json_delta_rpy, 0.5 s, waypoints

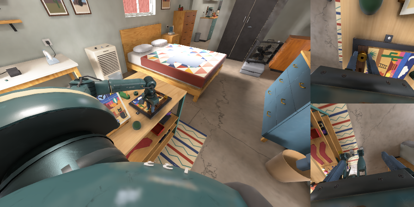R 356 -216 319, 0 0 -100, 0 -100 0, 110. L 447 384 54, 0 0 -100, 10 100 0, 27. Base. Head 39 44. Camera 93 52 574, 56 46 -69, 64 -77 0

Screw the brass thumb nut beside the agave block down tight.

{"right": {"position": {"x": -0.1, "y": 0.0, "z": 0.0}}, "left": {"position": {"x": 0.0, "y": -0.2, "z": 0.1}, "rotation": {"roll": 0.0, "pitch": 0.0, "yaw": 30.7}, "grip": 0.38}, "base": {"forward": -0.1, "left": 0.0, "turn_left": 0.0}}
